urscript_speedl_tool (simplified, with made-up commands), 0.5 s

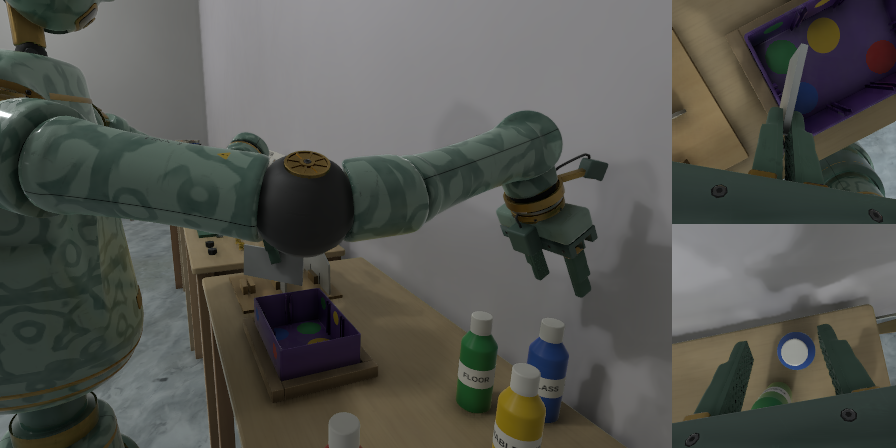R 317 220 545, 46 87 19, 39 -1 -92, 56. L -119 281 800, 27 96 -10, -30 -2 -95, 4. Base. Camera 438, 0 26 97, 100 -1 0

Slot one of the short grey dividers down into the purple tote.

right: speedl(in_tool([0.000, 0.000, 0.000, 0.00, 0.00, 0.00]), a=5)
right: rq_move(126)
left: speedl(in_tool([0.109, 0.106, 0.032, 0.21, -0.03, -0.66]), a=5)
left: rq_move(255)
set_base([0.000, 0.000, 0.000])
